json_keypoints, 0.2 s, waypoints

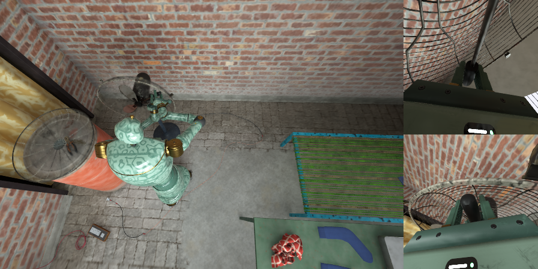R 561 -59 1194, 95 28 13, 28 -60 -75, 38. L 556 -17 1160, 57 -15 81, -67 48 56, 26. Base. Camera -341 -459 2359, 40 3 -91, -1 -100 -4
{"right": {"points": [446.6, -93.0, 1177.9, 552.4, -41.6, 1215.4, 568.9, -76.9, 1171.9]}, "left": {"points": [488.1, 0.5, 1062.7, 540.8, -6.3, 1172.7, 571.8, -28.5, 1146.9]}, "base": [0.0, 0.0, 0.000]}

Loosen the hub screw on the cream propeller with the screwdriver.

{"right": {"points": [444.8, -87.1, 1190.2, 557.1, -41.9, 1214.4, 566.0, -77.2, 1168.7]}, "left": {"points": [488.2, 0.2, 1062.8, 544.0, -8.7, 1170.3, 568.5, -26.3, 1149.9]}}
